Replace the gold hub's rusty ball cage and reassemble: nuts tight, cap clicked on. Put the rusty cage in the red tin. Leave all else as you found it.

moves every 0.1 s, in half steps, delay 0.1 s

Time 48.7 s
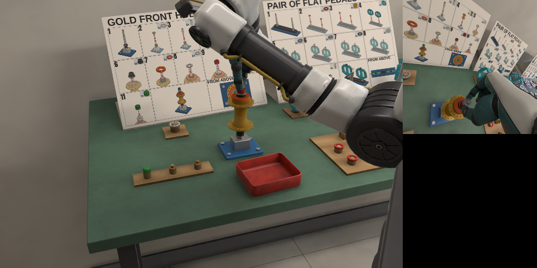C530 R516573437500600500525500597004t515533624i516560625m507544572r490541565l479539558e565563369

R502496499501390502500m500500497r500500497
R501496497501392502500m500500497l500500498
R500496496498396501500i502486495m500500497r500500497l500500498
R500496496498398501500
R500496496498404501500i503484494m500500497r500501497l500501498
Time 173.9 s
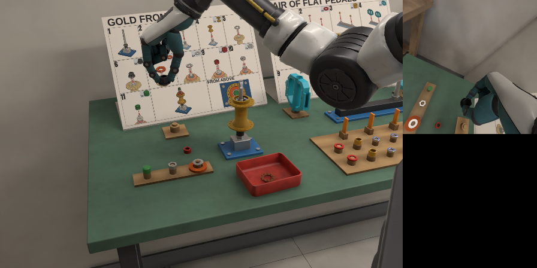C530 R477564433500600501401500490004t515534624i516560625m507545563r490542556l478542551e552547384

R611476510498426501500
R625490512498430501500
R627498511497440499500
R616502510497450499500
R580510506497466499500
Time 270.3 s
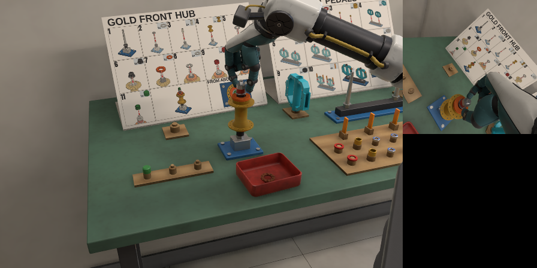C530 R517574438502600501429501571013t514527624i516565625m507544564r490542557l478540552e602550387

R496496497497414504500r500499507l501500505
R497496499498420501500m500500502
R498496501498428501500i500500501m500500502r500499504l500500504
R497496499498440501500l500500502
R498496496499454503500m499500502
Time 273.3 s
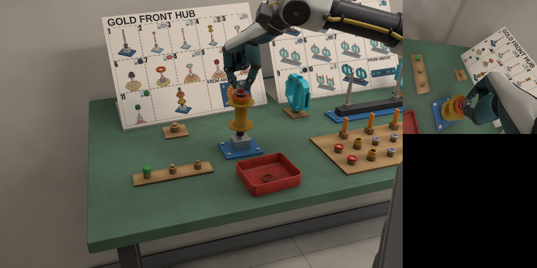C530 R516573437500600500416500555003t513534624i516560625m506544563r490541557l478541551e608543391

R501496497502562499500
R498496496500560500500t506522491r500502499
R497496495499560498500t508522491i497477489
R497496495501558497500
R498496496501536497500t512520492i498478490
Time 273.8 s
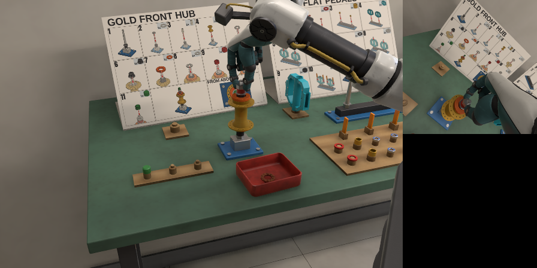C530 R516573437499600500464500593002t510535623i519559625m506545562r490543556l478541551e590559379

R501496497501514497500t513521492i502480492
hold
R503496496500500500500
Ri502481492
Rt511522492i502480492
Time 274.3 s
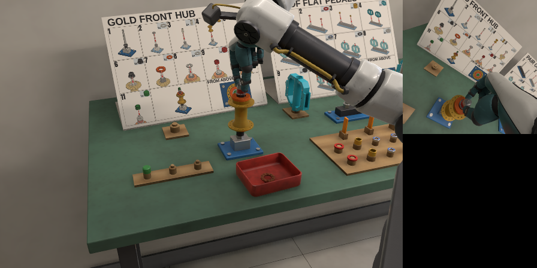C530 R516573437500600500475500597004t513534624i517559625m506545562r490543556l478541551e583562375

Rt511523491i502479491
R501496497500512500500
R501496497500526500500
R500496496500532500500
R500496496500532500500t510524490
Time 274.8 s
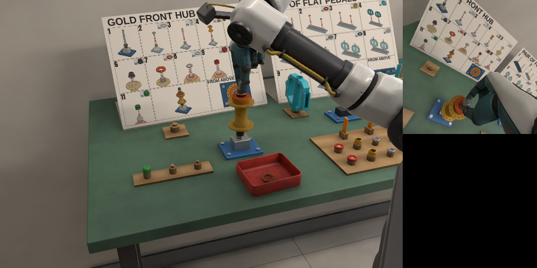C530 R516573437500600500487500599004t514533624i516559625m506545562r490543556l478541551e579563373

R500496496499522498500
hold
R501496497t511525490i504478491
hold
R501496497500504500500
R501496497500524500500
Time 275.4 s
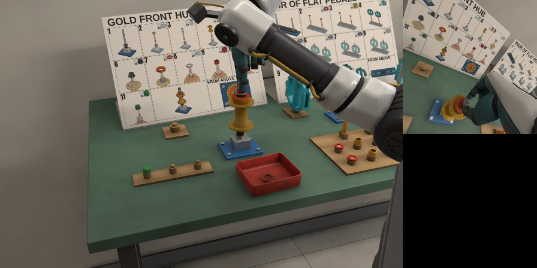C530 R516573437500600500499500600004t514534624i516560625m506545562r490543556l478541551e574564371

R499496498500550500500
R498498496502562499500
R498496496502560499500
R499496498500540500500
hold
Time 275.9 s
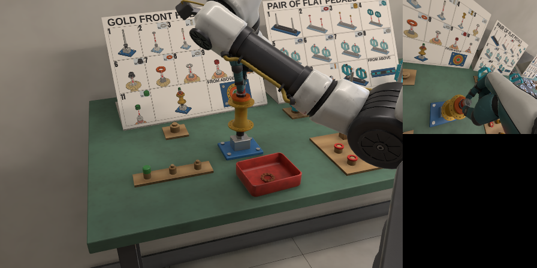C530 R516573437500600500538500593004t514534624i517560625m506545562r490543556l478541551e562562368

R501496497500504500500t513524490i503479491
hold
Rt511519493i501482493
Rt504507498i499493497
Rt499499500i498501500
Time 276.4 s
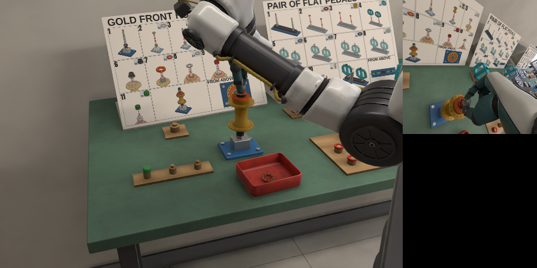C530 R517573437500600500544500590004t514534624i520559625m506545562r490543556l478541551e560562368

Rt500497500i500503500
R501496497500500500500t500496500i499505500
R501488497500492500500t502491500i499509500m500499505r500499502l501498502
R501476497500484500500t502493500i498508500m500499506r500498506l501498506
R501468497500476500500i498505500m500500506r500498504
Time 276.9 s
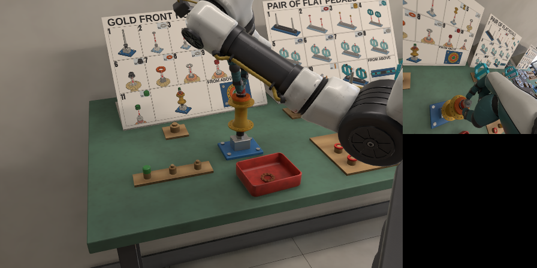C530 R516573437500600500544500590010t512529624i517564625m506545563r490543556l478541551e560562369

R500468496500472500500t501499500i499501500m500500506r500497504l500499503
R482476487500476500500m500500505r500498504l500500502
R459488474500482500500m500499504l500500502
R430494460500478500500m500500502
R405496447500468500500r500500502l500500502
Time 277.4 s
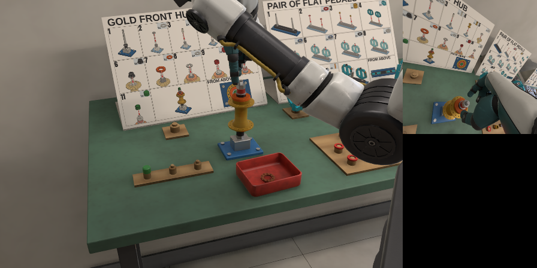C530 R512567435500600500522500597019t514523624i515570625m507544573r490539564l478539558e559562368

R391494441503456501500m500500501r500501501
R392494439503450501500r500501501
R395496440500446500500
R395502440498442501500
R405522446499438503500
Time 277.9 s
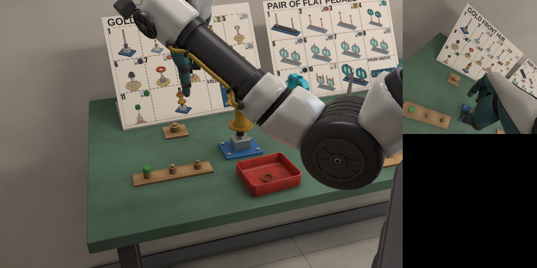C530 R484567420501600500482500598018t514523624i515570625m507543574r490540566l478539560e541560353

R421544455501434502500
R445576468501436502500
R470602482499442503500
R491612491499452503500
R501608497501462502500
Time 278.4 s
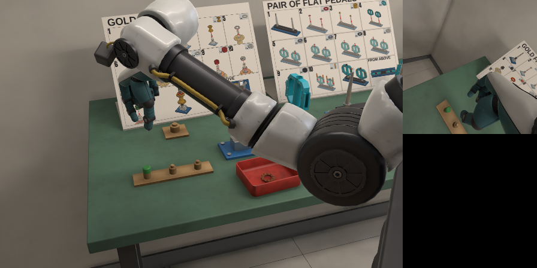C530 R466579410501600500435500576018t514523624i515570625m507543574r490540566l478539560e541561347

R504582498501476502500
R504554498498488501500
R504524498498494501500
R504506498
hold
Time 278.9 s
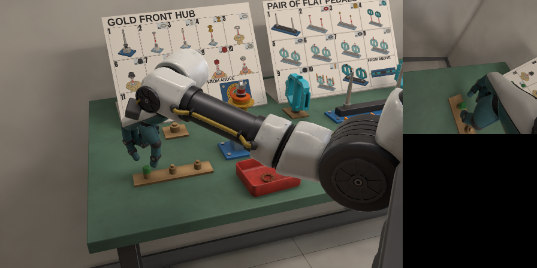C530 R465602410500600500417500556018t514523624i515570625m507543574r490540566l478539560e547564349

hold
hold
hold
R502506499
R502516499
R501520497
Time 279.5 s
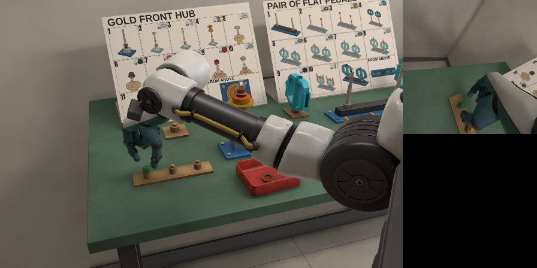C530 R465603410500600500417500556018t514523624i515570625m507543574r490540566l478539560e548565349

R501518497
hold
R503500496
R501496497
hold
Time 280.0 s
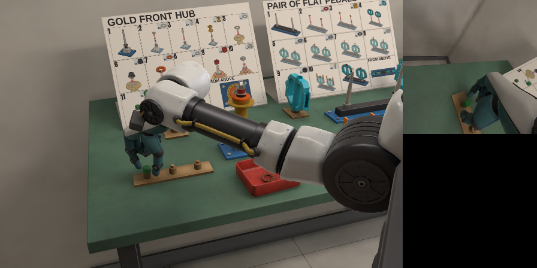C530 R465607410500600500417500556018t514523624i515570625m507543574r490540566l478539560e548565348

Rt501505501i500494500
Rt501511500i501488500
Rt501511500i501488500
Rt500503499i500497499
Rt500506498i500494497m500500498r500500499l501500499
Rt501511497i502489496m500500497r500500497l501500497
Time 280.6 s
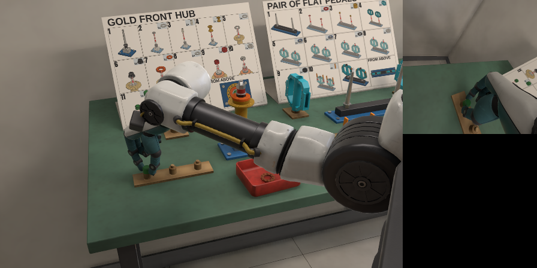C530 R465607410500600500417500556005t515532624i516561626m507543574r490540566l478539560e548565348

Rt501513496i502488496m500500497
Rm500500497r500500497l501500497
R501494497t501513496i501488496m500500497r500500497l501500497
R501488497m500500497
R501476497i502488496m500500497r500500497l500500498
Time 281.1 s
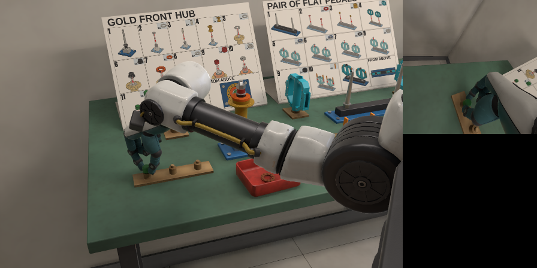C530 R465607410500600500417500556003t515534624i516559625m507544570r491540562l479539556e548565348

R501452497502502499500m500500497r499500497l500500498
R501428497502504499500
R501398497500508500500t502512496m500500497r500501498l500501498
R502378499500510500500
R511368503500512500500
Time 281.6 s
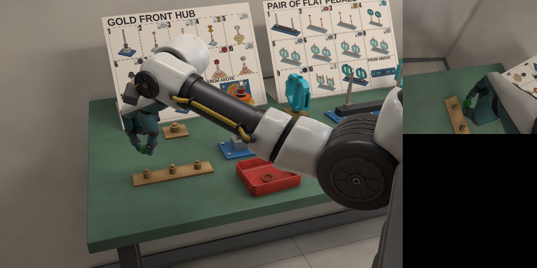C530 R465592410500600500419500559003t515534624i516559625m507544566r490540558l479540553e546564349

R525374510500516500500m500501498r499501499l500501499
R552396527499518498500
R580424542499520498500
R601458552500518500500r500502499l500501500
R613482559500516500500
